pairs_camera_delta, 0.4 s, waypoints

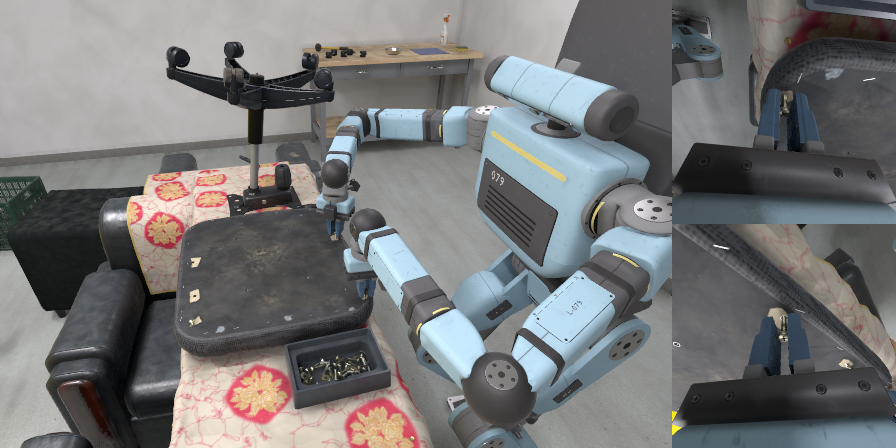R -1 14 1195, 1 85 53, 92 20 -33, 12. L 69 151 987, 1 85 53, -98 10 -14, 12. Camera 753, 0 -84 -54

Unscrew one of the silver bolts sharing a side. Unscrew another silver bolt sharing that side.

R: rotation rx=+0.0 ry=+4.7 rz=+3.0 grip=+15 | L: position x=+0 y=-1 z=+1 rotation rx=+0.0 ry=+4.6 rz=+2.9 grip=+10
